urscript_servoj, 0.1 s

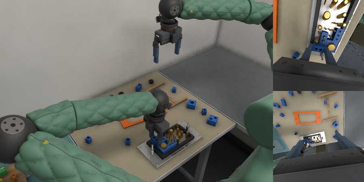R joints 126 40 -94 109 -58 99 -110, 632 -108 1143, 0 0 -100, 0 -100 0, 110. L joints 119 38 -109 137 104 -74 3, 487 67 866, 0 0 -100, -100 0 0, 41. Torso joints 457. Camera -22 534 1653, 64 -47 -61, -60 -80 -1
servoj([2.1967, 0.6928, -1.6469, 1.8991, -1.0148, 1.7198, -1.9113]) # right
rq_move(0) # right
servoj([2.0705, 0.6671, -1.9069, 2.3961, 1.8235, -1.2843, 0.0523]) # left
rq_move(161) # left
set_torso([0.457])

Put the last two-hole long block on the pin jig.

servoj([2.0710, 0.6675, -1.9059, 2.3953, 1.8265, -1.2854, 0.0508]) # left
rq_move(126) # left
